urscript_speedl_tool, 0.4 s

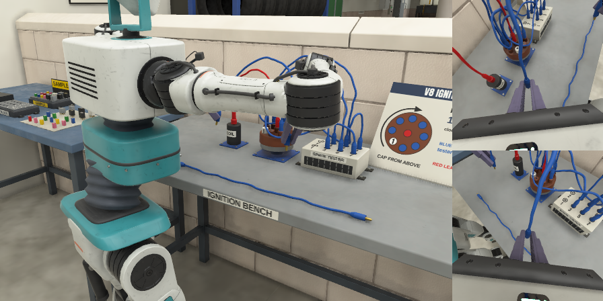R 173 356 1066, -15 84 53, 99 13 7, 15. L -38 363 1347, 59 81 2, -4 5 -100, 15. Base. Camera 521, 0 34 94, 100 1 0

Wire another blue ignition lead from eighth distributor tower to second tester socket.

speedl(in_tool([0.194, 0.095, 0.054, -0.59, -0.01, 0.68]), a=5) # right
rq_move(255) # right
speedl(in_tool([0.145, 0.005, 0.073, 0.39, -0.03, -0.64]), a=5) # left
rq_move(255) # left
set_base([0.000, 0.000, 0.000])
